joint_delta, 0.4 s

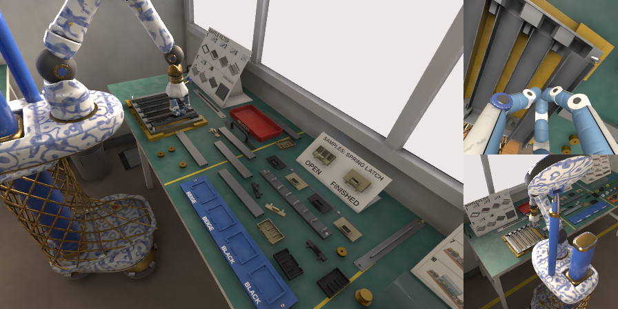R joints -12 33 -24 122 27 30 58, 443 -55 57, 1 0 -100, 0 -100 0, 0, tips 0 -7 146, 5 4 145, -5 4 146. Torso joints 592. Base. Camera 89 -990 677, 43 62 -66, 85 -53 6

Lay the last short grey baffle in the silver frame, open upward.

R506516508500508484494516t500519488i478486483m521487483 B500500500
